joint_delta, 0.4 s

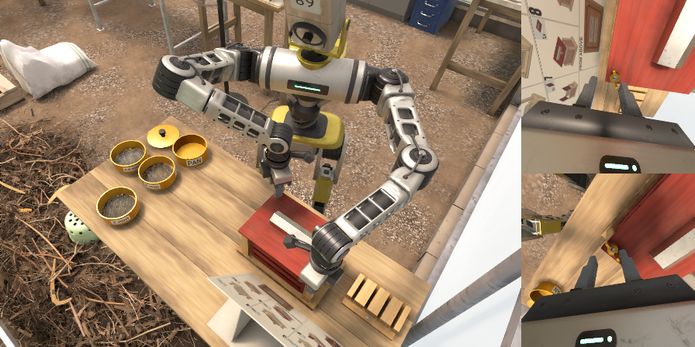R joints 116 18 -115 118 -75 65 -30, 327 -34 187, 0 0 -100, 86 51 0, 40. L joints 91 17 -91 55 -89 90 -80, 580 127 189, 0 0 -100, -88 47 0, 40. Torso joints 442. Base. Camera 916 61 1012, -60 -14 -79, -25 97 1

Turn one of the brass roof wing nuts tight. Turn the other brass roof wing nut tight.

R515531495565483494536499 L498416500342499502425499
